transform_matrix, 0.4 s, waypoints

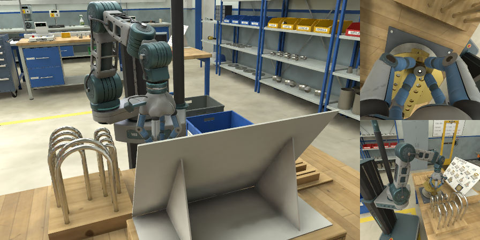R 444 116 171, 0 0 -100, -100 6 0, 32, tips 0 -25 158, 26 0 158, 0 26 158, -26 0 158. Base. Camera 1240 204 561, -93 -3 -37, -2 100 -2
matrix: -0.059 -0.998 0.001 0.444 -0.998 0.059 -0.002 0.116 0.001 -0.001 -1.000 0.171; gripper: 0.032; thumb: 0.000 -0.025 0.158; index: 0.026 0.000 0.158; middle: 0.000 0.026 0.158; ring: -0.026 0.000 0.158
base: 0.000 0.000 0.000

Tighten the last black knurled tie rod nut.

matrix: 0.460 -0.888 -0.001 0.444 -0.888 -0.460 -0.001 0.117 0.000 0.002 -1.000 0.171; index: 0.025 0.000 0.157; middle: 0.000 0.025 0.157; ring: -0.025 0.000 0.158
